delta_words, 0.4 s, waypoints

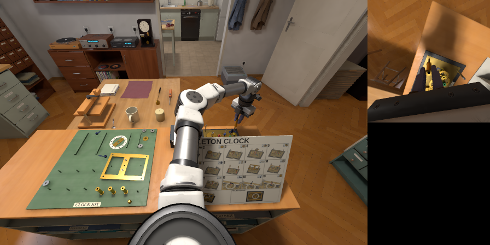R 308 557 570, 0 100 2, 59 1 -81, 15. Base. Camera 663, 0 71 70, 100 0 0

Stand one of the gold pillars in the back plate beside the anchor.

R down 6 tipaway 0 close 15 B500500500
